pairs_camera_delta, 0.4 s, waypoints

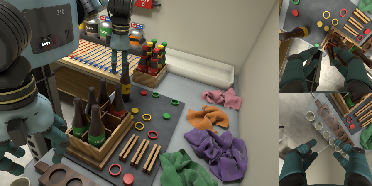R -188 113 317, -11 80 59, 90 -17 40, 43, tips 19 -29 131, 19 30 131, -19 30 131, -19 -29 131. L -80 -101 669, -11 80 59, 10 60 -80, 35, tips 19 26 131, 19 -26 131, -19 -26 131, -19 26 131. Base. Camera 608, 11 -80 -59

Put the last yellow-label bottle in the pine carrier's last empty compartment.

R: rotation rx=-0.1 ry=+0.0 rz=+0.0 grip=-1 index index_x=+0 index_y=+0 index_z=+0 middle middle_x=+0 middle_y=-1 middle_z=+0 ring ring_x=+0 ring_y=-1 ring_z=+0 | L: position x=+6 y=-35 z=+48 rotation rx=+3.3 ry=-25.4 rz=-18.6 grip=-1 thumb thumb_x=+0 thumb_y=+0 thumb_z=-1 index index_x=+0 index_y=+1 index_z=+0 middle middle_x=+0 middle_y=+0 middle_z=+0 ring ring_x=+0 ring_y=+0 ring_z=+0 | base forward=+0 left=+0 turn_left=+0.0
